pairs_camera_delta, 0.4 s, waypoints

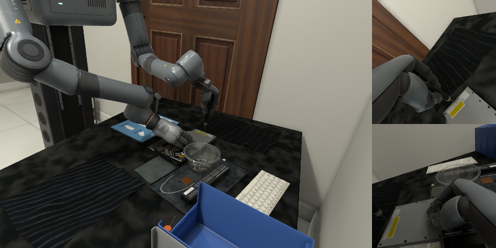R 5 57 861, 59 41 70, 58 39 -72, 0, tips 17 43 122, 24 54 125, 6 44 71, -13 41 63. L 87 -55 901, -9 87 49, -75 26 -61, 8, tips 16 -34 123, 25 -58 124, 6 -59 124, -14 -43 56. Base. Camera 960, 7 -90 -44

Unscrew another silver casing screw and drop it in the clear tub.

R: position x=+0 y=+1 z=+0 rotation rx=-0.1 ry=+0.0 rz=+0.0 grip=+1 thumb thumb_x=-1 thumb_y=+1 thumb_z=+0 index index_x=+0 index_y=-2 index_z=-1 middle middle_x=+0 middle_y=+0 middle_z=+0 ring ring_x=+0 ring_y=+0 ring_z=+0 | L: position x=+2 y=-3 z=-2 rotation rx=-2.0 ry=+32.1 rz=+17.6 grip=-8 thumb thumb_x=+5 thumb_y=-35 thumb_z=-17 index index_x=-1 index_y=+18 index_z=-8 middle middle_x=+0 middle_y=+19 middle_z=-11 ring ring_x=+0 ring_y=+0 ring_z=+0 | base forward=+0 left=+0 turn_left=+0.0
